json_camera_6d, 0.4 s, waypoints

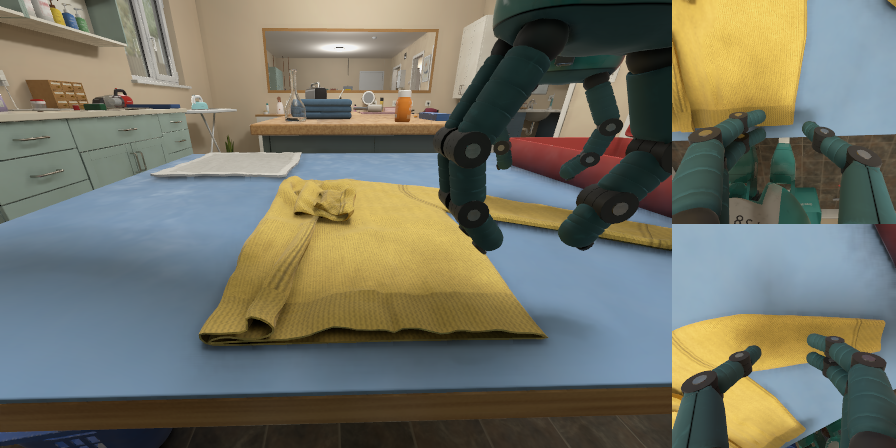R 252 -79 335, 1 92 40, 78 25 -57, 50, tips 0 -34 145, 12 33 147, -12 33 147. L 116 -2 160, -3 91 41, 100 6 -6, 40, tips 0 29 145, 12 -28 147, -12 -28 147. Base. Head 0 24. Camera 132, 0 -91 -41
{"right": {"position": [0.252, -0.079, 0.335], "rotation": [0.625, -0.318, 0.713, 0.781, 0.248, -0.573], "gripper": 0.050, "thumb": [0.000, -0.034, 0.145], "index": [0.012, 0.033, 0.147], "middle": [-0.012, 0.033, 0.147]}, "left": {"position": [0.116, -0.002, 0.160], "rotation": [0.082, -0.407, 0.910, 0.996, 0.060, -0.063], "gripper": 0.040, "thumb": [0.000, 0.029, 0.145], "index": [0.012, -0.028, 0.147], "middle": [-0.012, -0.028, 0.147]}, "base": [0.000, 0.000, 0.000], "head": [0.000, 0.419]}

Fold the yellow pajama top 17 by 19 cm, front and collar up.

{"right": {"position": [0.252, -0.034, 0.358], "rotation": [0.625, -0.337, 0.704, 0.780, 0.243, -0.576], "gripper": 0.050, "thumb": [0.000, -0.034, 0.145], "index": [0.012, 0.033, 0.146], "middle": [-0.012, 0.033, 0.147]}, "left": {"position": [0.118, 0.043, 0.179], "rotation": [0.082, -0.399, 0.913, 0.996, 0.059, -0.064], "gripper": 0.040, "thumb": [0.000, 0.029, 0.145], "index": [0.012, -0.028, 0.147], "middle": [-0.012, -0.028, 0.147]}, "base": [0.000, 0.000, 0.000], "head": [-0.001, 0.418]}
